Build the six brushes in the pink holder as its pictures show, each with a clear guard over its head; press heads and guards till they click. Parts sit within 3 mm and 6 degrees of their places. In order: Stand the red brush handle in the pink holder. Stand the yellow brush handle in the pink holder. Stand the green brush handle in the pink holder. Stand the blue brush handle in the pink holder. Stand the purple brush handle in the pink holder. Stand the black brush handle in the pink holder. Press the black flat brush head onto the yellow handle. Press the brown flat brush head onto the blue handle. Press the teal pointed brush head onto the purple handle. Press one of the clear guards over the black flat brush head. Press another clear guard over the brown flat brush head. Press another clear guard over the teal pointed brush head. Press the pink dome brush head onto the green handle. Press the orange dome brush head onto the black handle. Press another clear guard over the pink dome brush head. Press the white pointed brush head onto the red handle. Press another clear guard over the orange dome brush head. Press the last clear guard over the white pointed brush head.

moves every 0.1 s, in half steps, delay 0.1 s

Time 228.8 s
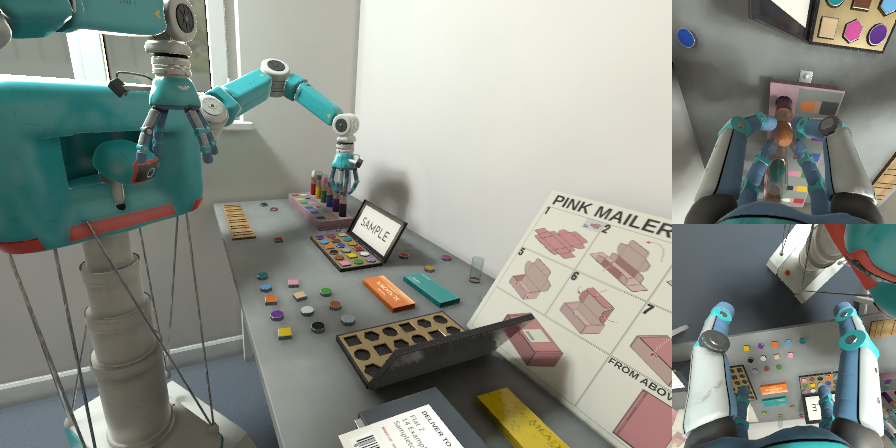C520 R433523414500600501553499585126t500427623i572500623m500572623r428500623e407480347 L512569539501600500473500404026t500519623i520500623m500480623r481500623e450482563

Lt500506501i506500501m500494501
L498496500
L500492500
L500476500r499500501
L500458502
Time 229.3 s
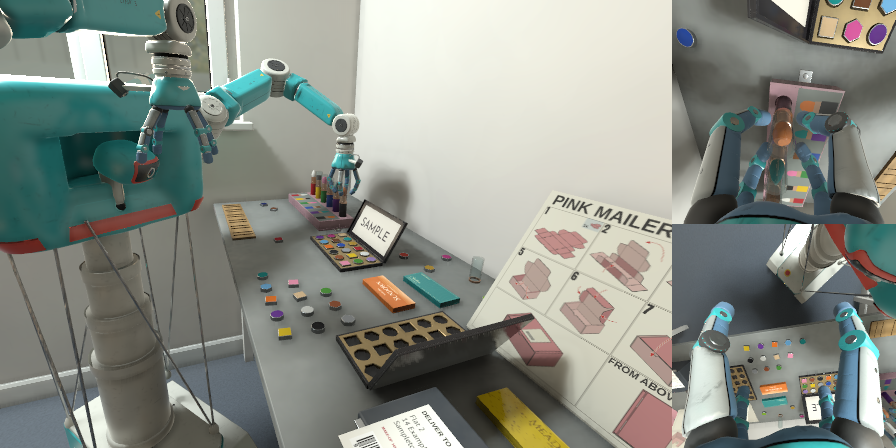C520 R433523414500600501553499585126t500427623i572500623m500572623r428500623e407480347 L512569539501600500473500404041t500527623i528500623m500472623r473500623e450482563

L498438500
L498424500
L498424500
L500432502
L500450500
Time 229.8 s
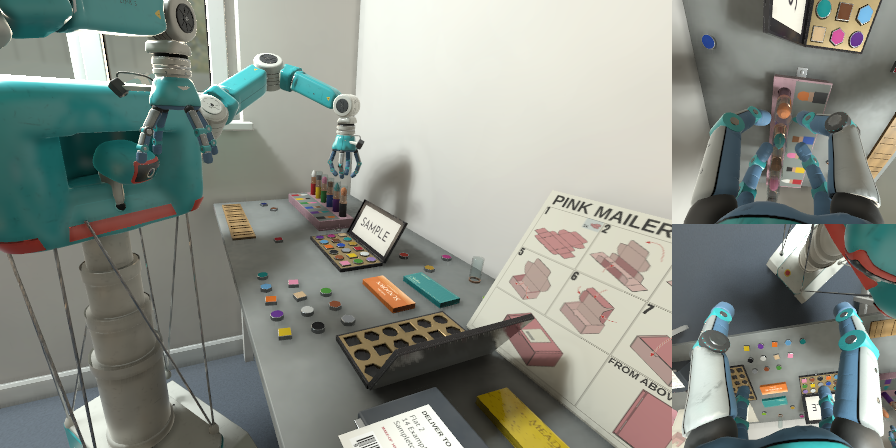C520 R433523414500600501553499585126t500427623i572500623m500572623r428500623e407480347 L512553539501600500473500404042t500527623i528500623m500472623r472500623e445478563

L498466500
L498482500
hold
hold
hold
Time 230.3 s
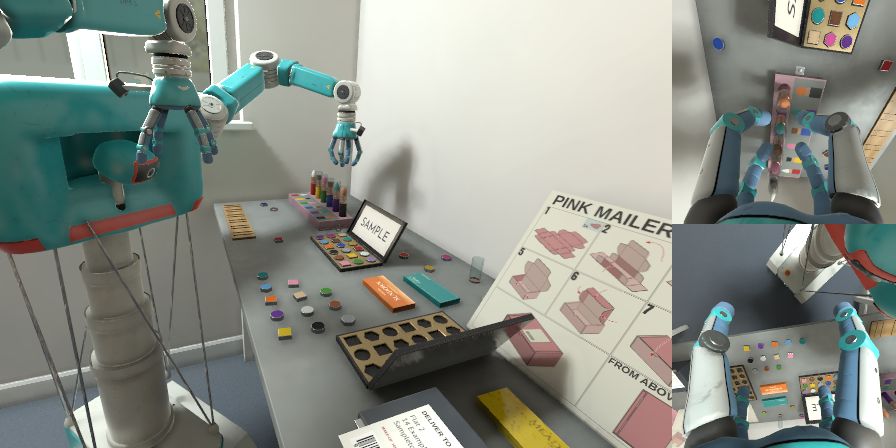C520 R433523414500600501553499585126t500427623i572500623m500572623r428500623e407480347 L512545539501600500473500404042t500527623i528500623m500472623r472500623e444476563

hold
B500500499
B504500492
B510500477
L504498497 B516499459
R501500496 L505498493 B521499444
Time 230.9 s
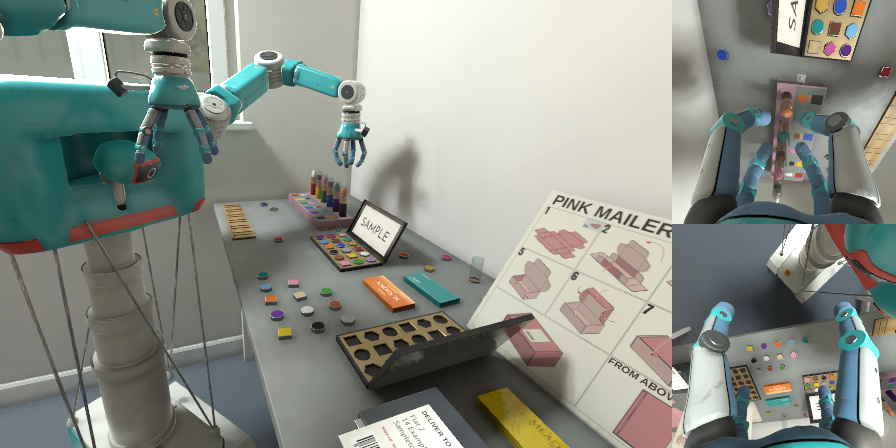C520 R434523411500600501556499583126t500427623i572500623m500572623r428500623e406480345 L517545533501600500469500405042t500527623i528500623m500472623r472500623e448476560

B526498435
B529496430
B529495431
B527494440
B525492457
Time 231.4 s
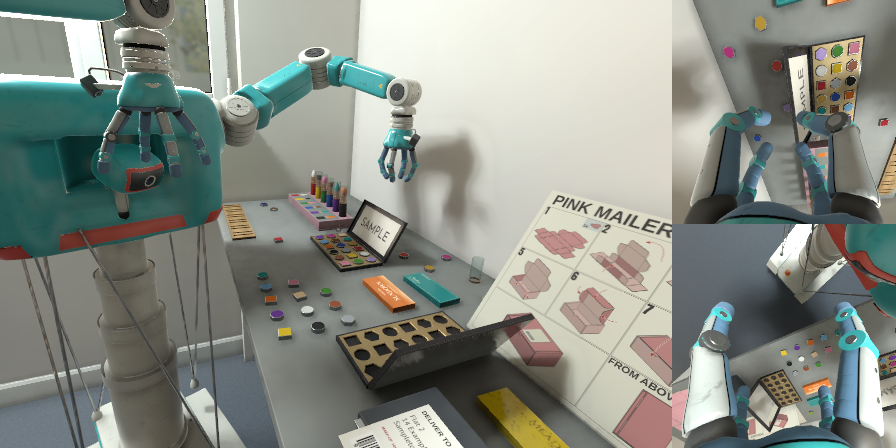C520 R435524386500600501577499564126t500427623i572500623m500572623r428500623e392480331 L548545481501600500445500417042t500527623i528500623m500472623r472500623e487477529

B520490477
L499498504 B514488492
R499496504 B506487506
L496496509
hold
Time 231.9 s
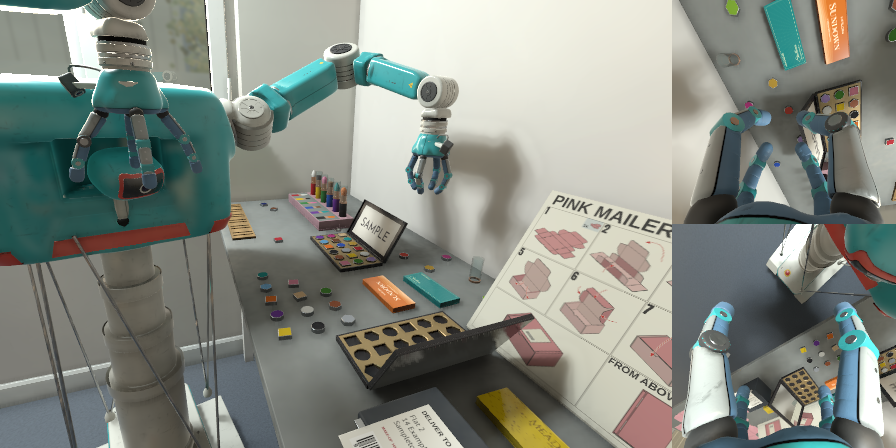C520 R436524375500600501582499557126t500427623i572500623m500572623r428500623e385480324 L558546459501600500437501422042t500527623i528500623m500472623r472500623e505476507

hold
hold
hold
hold
hold
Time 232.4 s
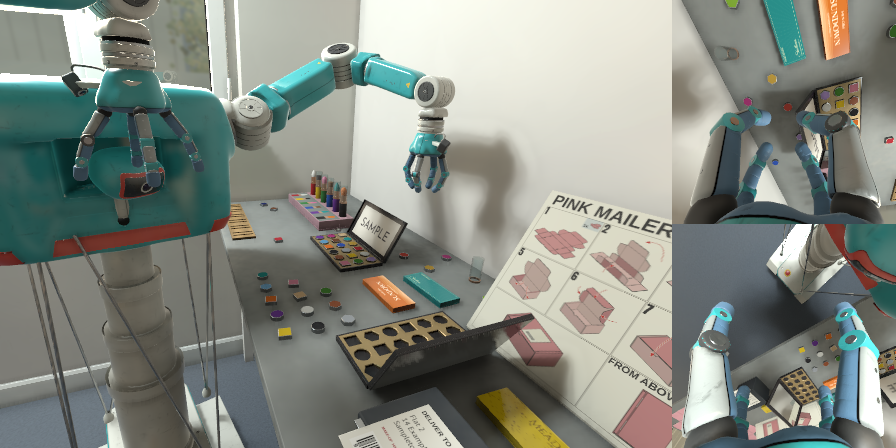C520 R436523376500600501582499557126t500427623i572500623m500572623r428500623e386480324 L557546461501600500437500422042t500527623i528500623m500472623r472500623e504476509

hold
L513514493500498500500 B500500500
L525528491500494500500
L534538485500492500500
L536542487500492500500
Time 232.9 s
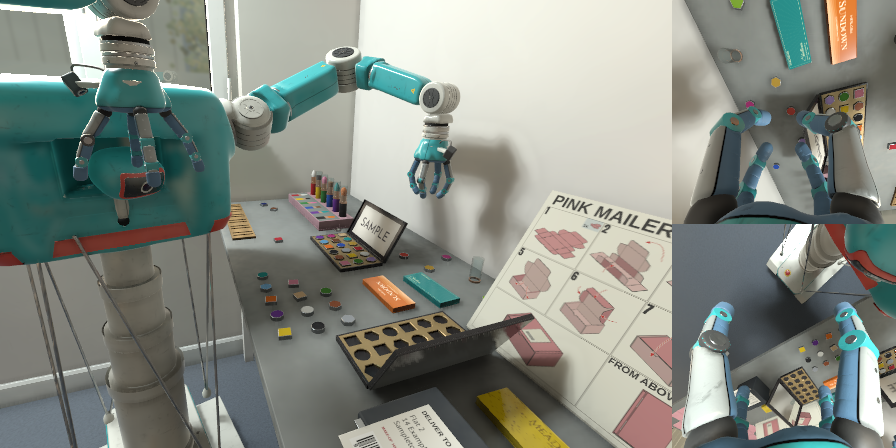C520 R437524375500600501582499557126t500427623i572500623m500572623r428500623e386480323 L561550458501600500440500420042t500527623i528500623m500472623r472500623e507478507

L536542487500492500500
L540544484500492500500
L539544482500492500500
L537544483500492500500
L538542484500492500500
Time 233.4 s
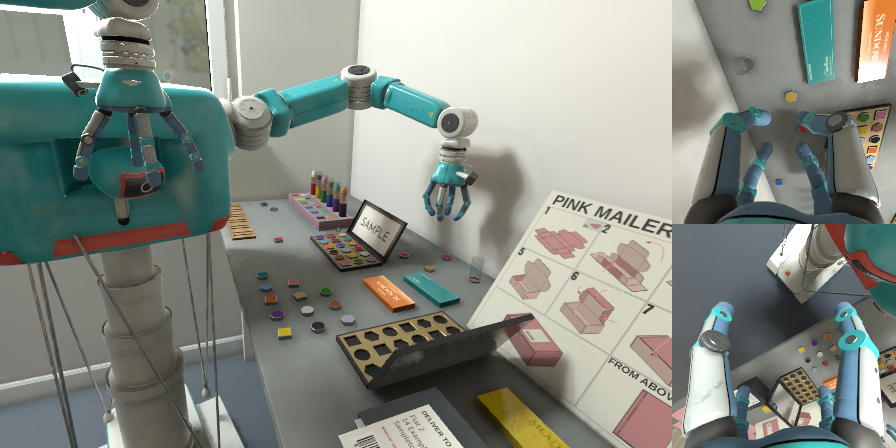C520 R436523376500600501582499557126t500427623i572500623m500572623r428500623e386480323 L572562454500600500446500416042t500527623i528500623m500472623r472500623e516489501

L538544484500492500500
L537544483500492498500
L536540485500492498500
L528532488500494500500
L521522492500496500500
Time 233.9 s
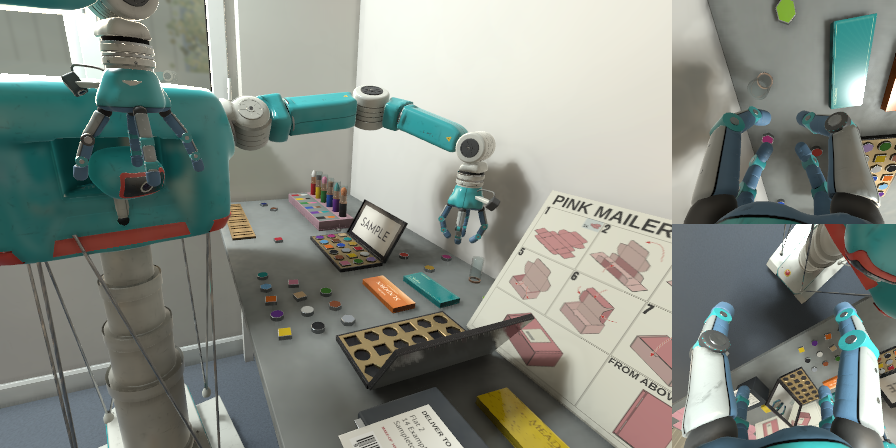C520 R436523376501600501582499557126t500427623i572500623m500572623r428500623e386480324 L582575450500600500453500412042t500527623i528500623m500472623r472500623e524502492

L511510496
hold
hold
hold
L500498500
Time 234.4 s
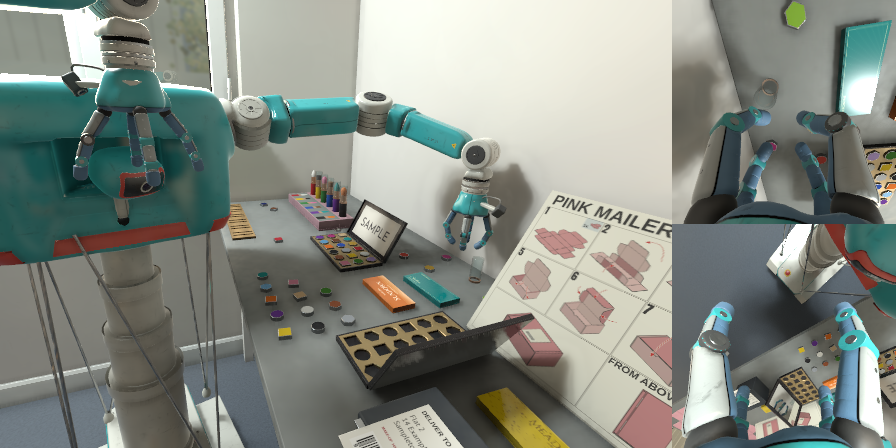C520 R436523376500600501582499557126t500427623i572500623m500572623r428500623e386480324 L584577449500600500454500411042t500527623i528500623m500472623r472500623e526505489

hold
hold
hold
L513496491500498500500
L527498482
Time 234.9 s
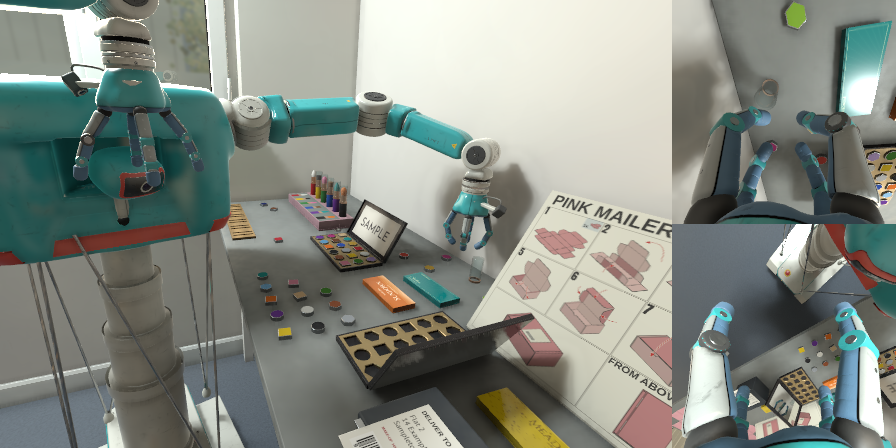C520 R436523376500600501582499557126t500427623i572500623m500572623r428500623e386480324 L584577449500600500454500411042t500527623i528500623m500472623r472500623e526505489

L536512477
L534526477500500498500
L520538488
L506542499
L499536504
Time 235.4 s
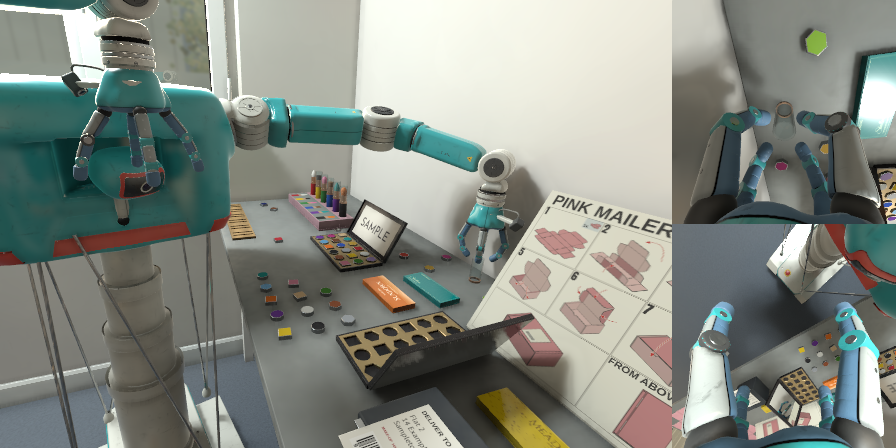C520 R436523376500600501582499557126t500427623i572500623m500572623r428500623e386480324 L592584443500600500455500411042t500527623i528500623m500472623r472500623e529514478

L498524500
L500512500
hold
hold
hold
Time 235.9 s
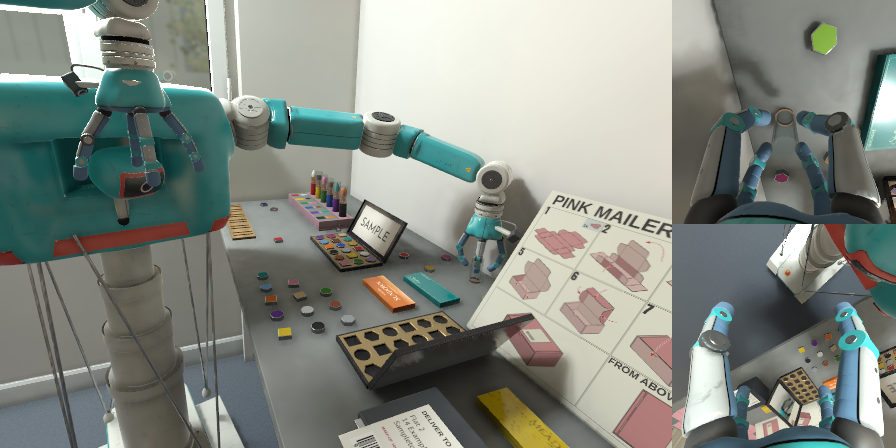C520 R436523376500600501582499557126t500427623i572500623m500572623r428500623e386480324 L592589443500600500455500411042t500527623i528500623m500472623r472500623e529517477

hold
L498498500t500495500i495500500m500505500r506500500
L498500502
L498500502t500494500i495500500m500506500r506500500
Lt500494500i494500500m500506500r506500500
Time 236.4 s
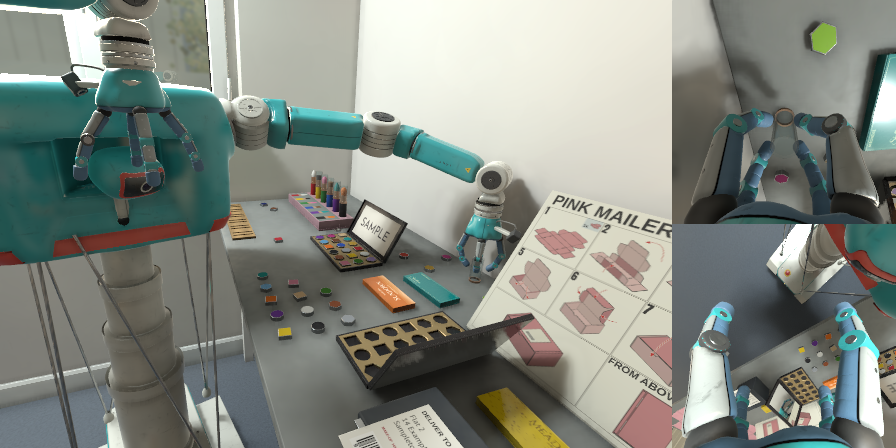C520 R436523376500600501582499557126t500427623i572500623m500572623r428500623e386480324 L592589443500600500455500411034t500523623i524500623m500476623r477500624e529517477

Lt500495500i495500500m500506500r506500500
Lt500494500i494500500m500506500r506500500
Lt500494500i494500500m500506500r506500500
L498494500t500498499i498500499m500502499r503500499
L496478501t500489494i484500492m500517491r517500491
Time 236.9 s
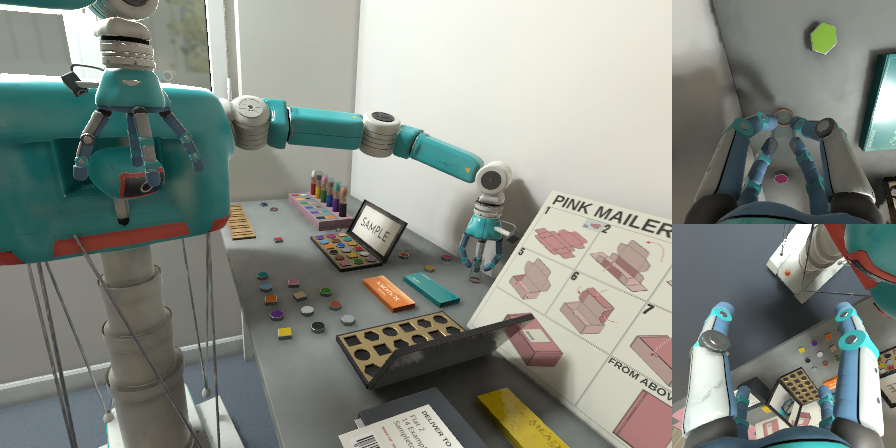C520 R436523376500600501582499557126t500427623i572500623m500572623r428500623e386480324 L592589443500600500455500411023t500517624i519500624m500481625r482500625e529517477

L492456502t500479487i471500481m500530480r530500479
L473432505t500473481i464500472m500537471r537500470
L449418508
L433412511r536500472
L427412510
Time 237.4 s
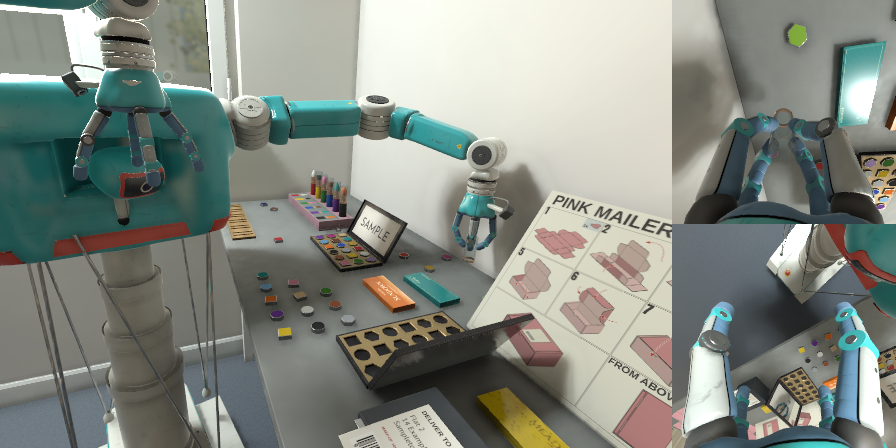C520 R436523376500600501582499557126t500427623i572500623m500572623r428500623e386480324 L584574444501600500455500411019t500516623i517500622m500483623r484500623e527507486

L426414508t500475483
L430418507
L438428508
L451442508
L464456505
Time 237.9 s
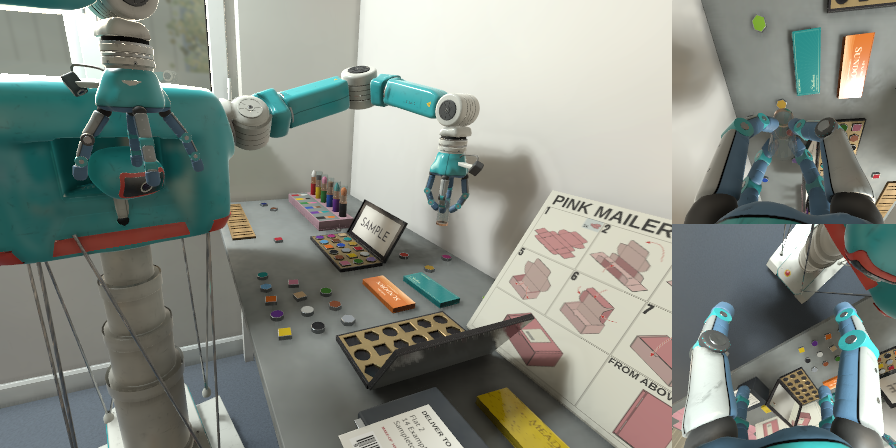C520 R436523376500600501582499557126t500427623i572500623m500572623r428500623e386480324 L566553447501600500455500411019t500516623i517500622m500483623r484500623e517489499

L478472502
L490486502
L496494501
hold
L500498500500498500500
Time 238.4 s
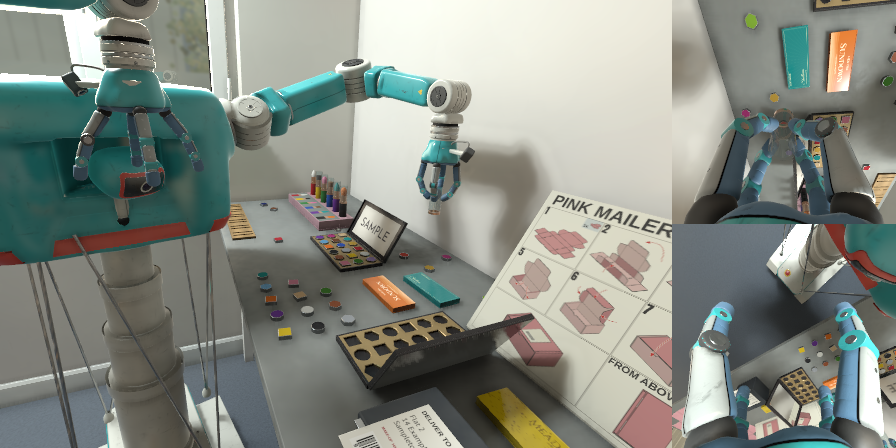C520 R436523376500600501582499557126t500427623i572500623m500572623r428500623e386480324 L562548447500600500455500411019t500516623i517500622m500483623r484500623e514485502

hold
hold
B500500501
B498500508
B495500523
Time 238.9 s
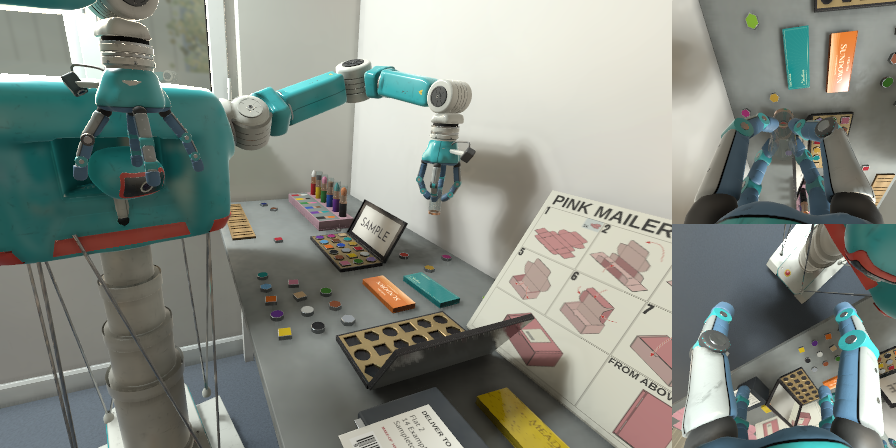C520 R436523376500600501582499557126t500427623i572500623m500572623r428500623e386480324 L562548447500600500455500410019t500516623i517500622m500483623r484500623e514485502

L497496507 B493500540
R497496507 B490501553
L499498504 B488502562
B487504570
R500498502 B486505575
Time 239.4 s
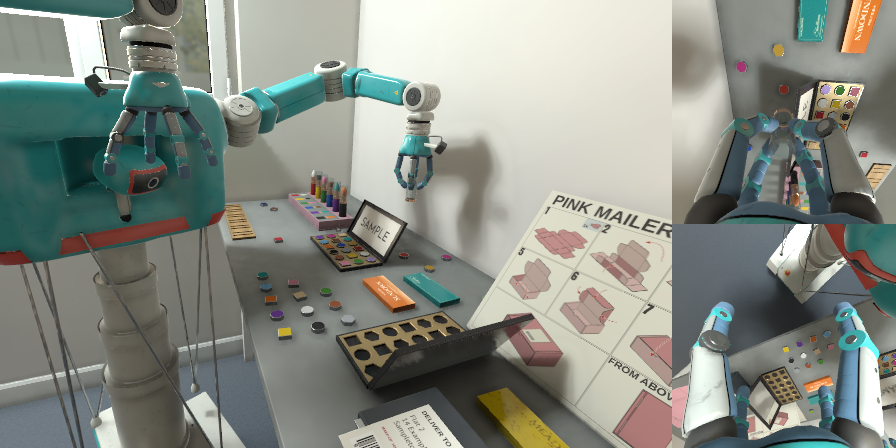C520 R440523387500600501572499570126t500427623i572500623m500572623r428500623e397480327 L552548478500600500471500404019t500516623i517500622m500483623r484500623e499485521

B487507575
L500498500 B488508574
B490510565
B493512552
B498513538
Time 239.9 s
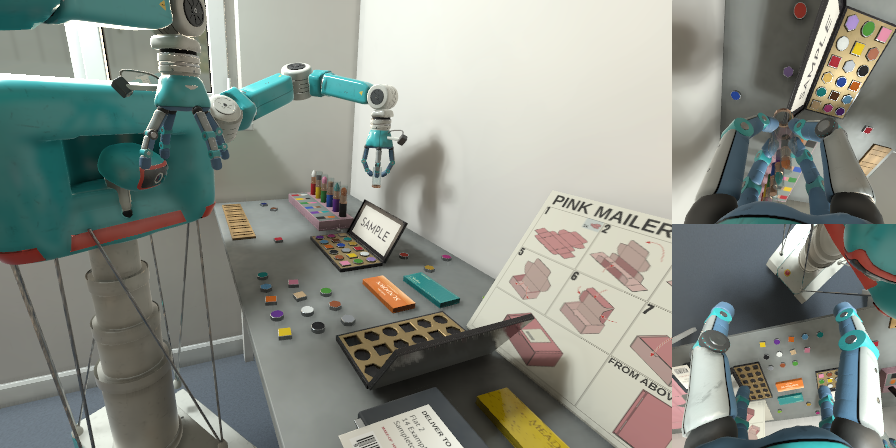C520 R441523402500600501556499583126t500427623i572500623m500572623r428500623e412480335 L533548513500600500490500401019t500516623i517500622m500483623r484500623e472485546

L502498498
hold
R499498496 L501496494
hold
hold
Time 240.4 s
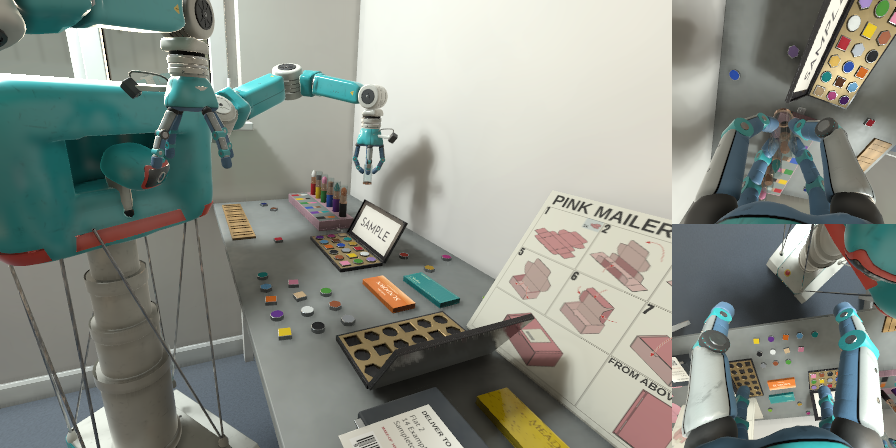C520 R443523405500600501552499585126t500427623i572500623m500572623r428500623e418480337 L529548521500600500495500400019t500516623i517500622m500483623r484500623e463485552

hold
hold
hold
L486496523500492500500 B500500500
L473496548500482500500
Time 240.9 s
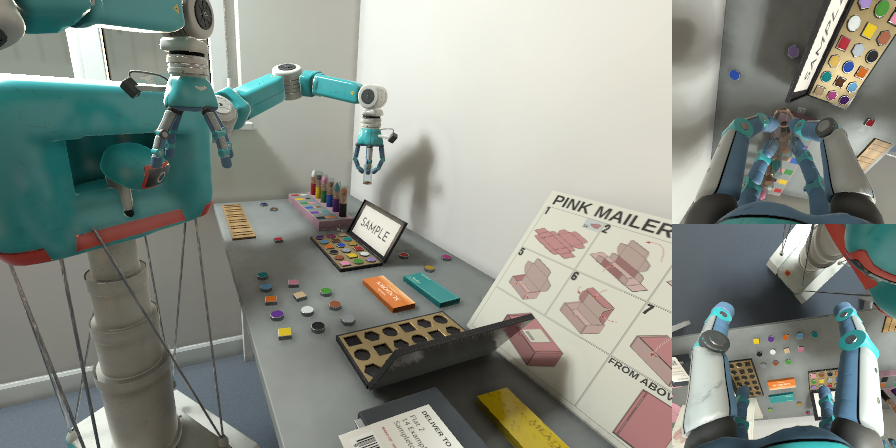C520 R443523405500600501552499585126t500427623i572500623m500572623r428500623e418480337 L529548521500600500496500400019t500516623i517500622m500483623r484500623e463485552

L456496578500472500500
L445496596500464500500
L441496607500460500500i466499474r536499472
L437494614500458500500
L437494616500458500500
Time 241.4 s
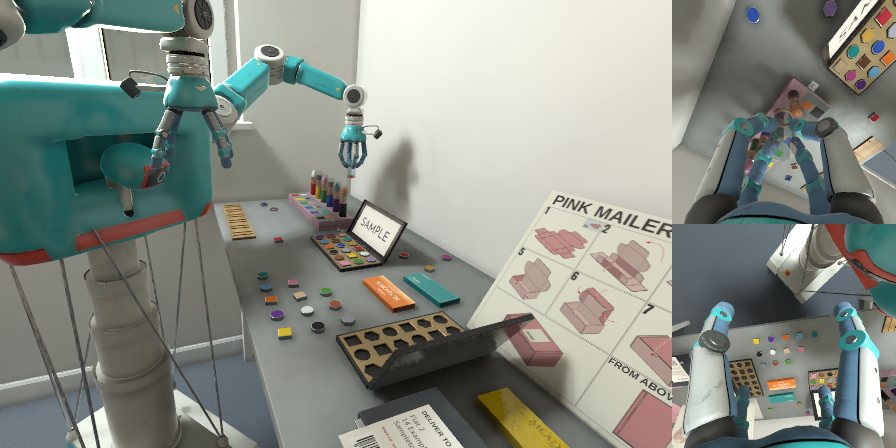C520 R443523405500600501552499585126t500427623i572500623m500572623r428500623e418480337 L516548545500600500527500404019t500516623i517500622m500483623r484500623e448473553

L437496614500458500500
L437496614500458500500e458488502
L437496614500458500500
L439496614500458500500
L439496614502458500500
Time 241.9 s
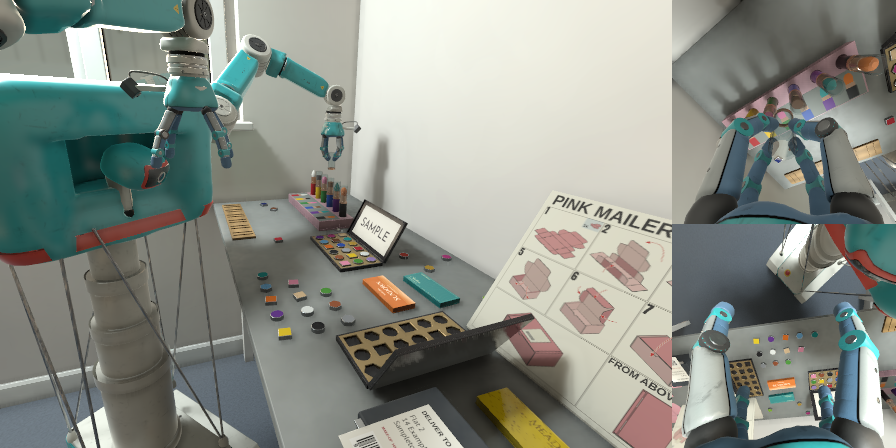C520 R443523405500600501552499585126t500427623i572500623m500572623r428500623e418480337 L499547577500600499562499422019t500516623i517500622m500483623r484500623e436468553

L438496612500458500500
L440496610500458500500
L447504594500464502500i465499474r536499472
L457512574502474502500i465499474r536499472
L476520545502484500500i466499474r536499472
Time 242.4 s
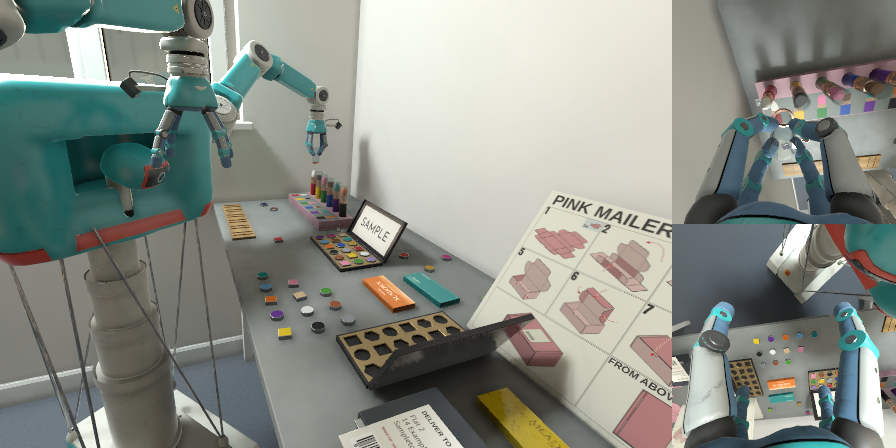C520 R443523405500600501552499585126t500427623i572500623m500572623r428500623e418480337 L484548605500600499586500450019t500516623i517500622m500483623r484500623e435471556

L490524520500492500500i466499474r536499472
L497516505i466499474r536499472
L498504500i465499474r536499472
L498500500i465499474r536499472
Li466499474r536499472
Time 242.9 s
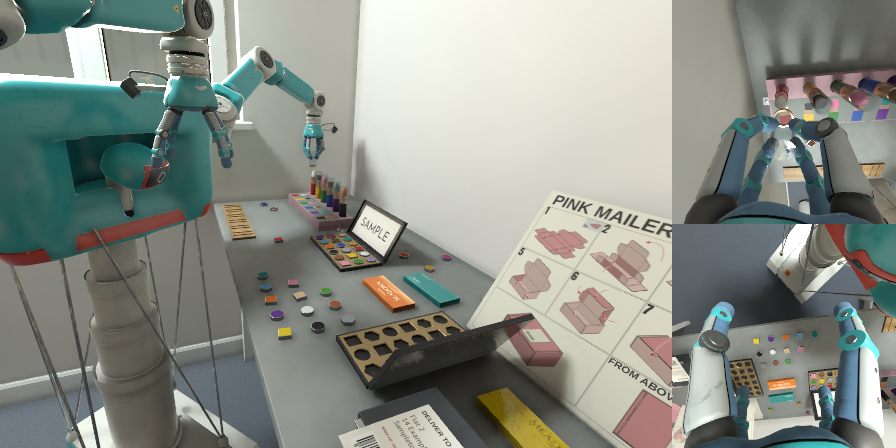C520 R443523405500600501552499585126t500427623i572500623m500572623r428500623e418480337 L482552610500600500589500454019t500516623i517500622m500483623r484500623e438475557

Li466499474r536499472
Li466499474r536499472
Li466499474r536499472
Li466499474r536499472
L500500500i466498474r536499472
L505508505i466498474r536499472
L508516509i466498474r536498472
L505524507i466498474r536498472
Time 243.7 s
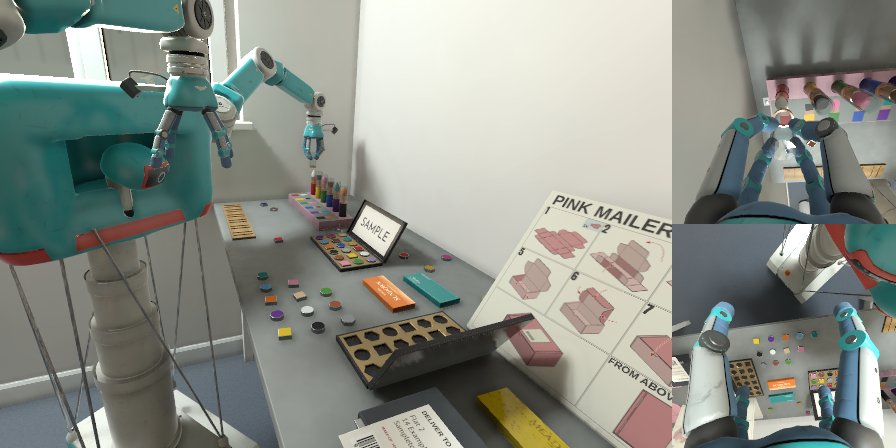C520 R443523405500600501552499585126t500427623i572500623m500572623r428500623e418480337 L482553610500600500589500454019t500516623i517500622m500483623r484500623e438476558

L503528504i466498474r536498472
L500532500i466498474r536498472
L498536500i466498474r536498472
L500540500i466498474r536498472
L500540500i466498474r536498472
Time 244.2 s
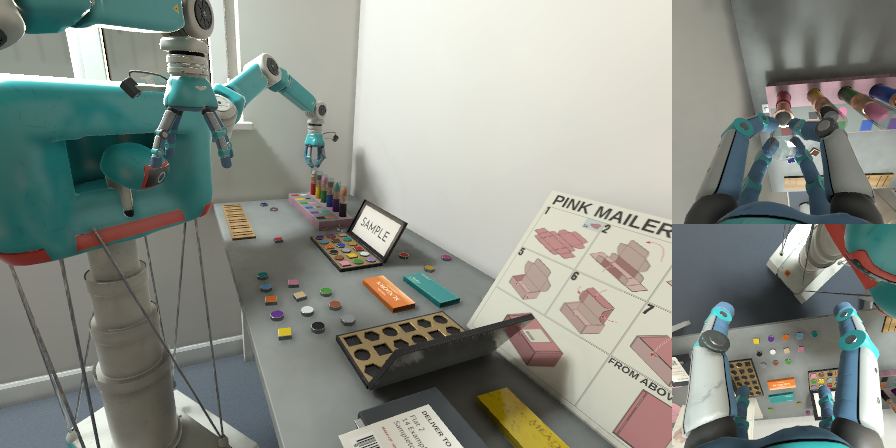C520 R443523405500600501552499585126t500427623i572500623m500572623r428500623e418480337 L483562611500600500589500454019t500516623i517500622m500483623r484500623e442479559

L499536496498500502500i466498474r536498472
L499532494496502503500i466498474r536498472
L502528491496502503500i466498474r536498472
L503528485496504503500i466498475r536498472
L502530489
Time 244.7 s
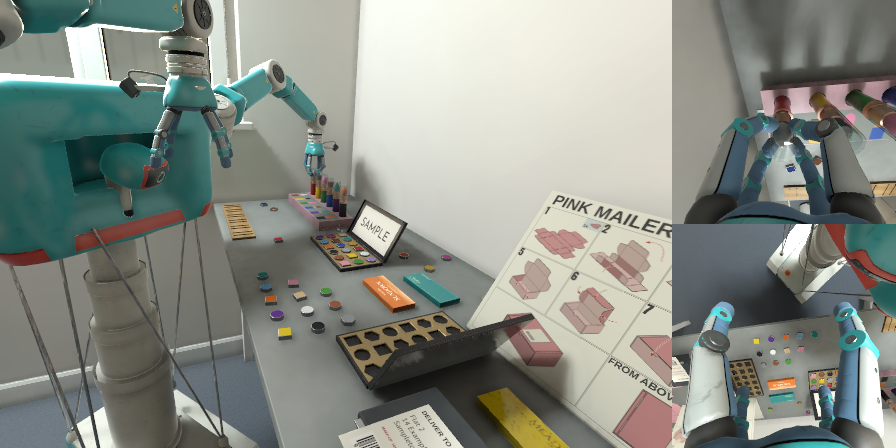C520 R443523404500600501552499585126t500427623i572500623m500572623r428500623e418480337 L484570610499600499589501454019t500516622i517500622m500483622r484500623e446483559

L502526491
L502516498498500500500
L501504504500498500500
L499496506500498500500
L499490504500498498500
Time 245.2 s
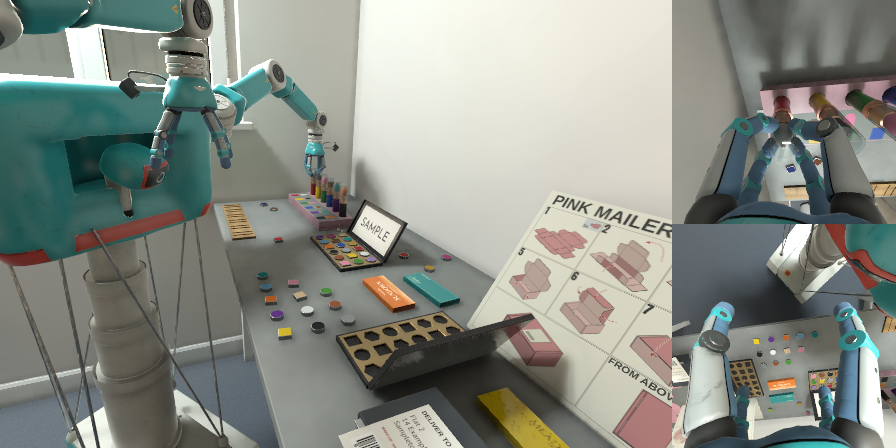C520 R443524404500600501552499585126t500427623i572500623m500572623r428500623e418480337 L484570610499600500589501454019t500516622i517500622m500483622r484500623e446483559

L498488502
Li465500474
hold
hold
hold
